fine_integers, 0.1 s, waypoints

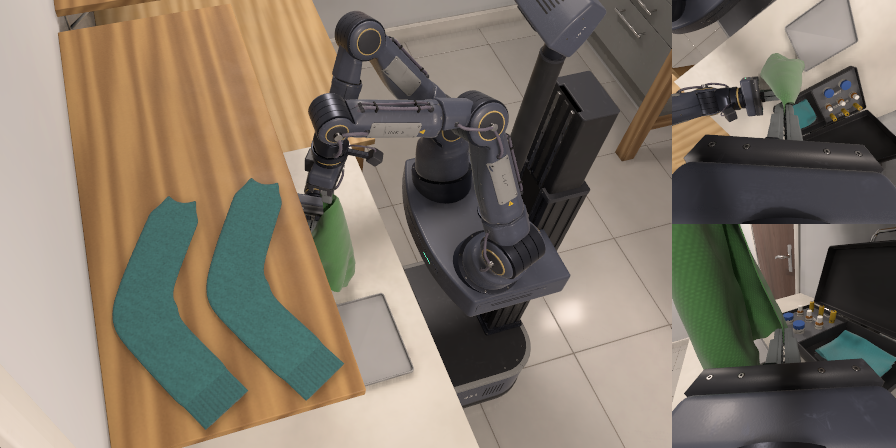R 488 41 146, 45 88 -16, 89 -46 0, 2. L 450 61 350, 0 0 -100, 58 82 0, 2. Base. Camera 724 866 1466, -20 -54 -82, -95 30 3
48816,4057,14618,-16908,-10291,-14450,192,45010,6131,34970,9488,29938,22,192,0,0,0

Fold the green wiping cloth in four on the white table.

48990,2953,16118,-16943,-10352,-14410,0,44759,6001,35970,12013,29030,20,0,1,-34,-1
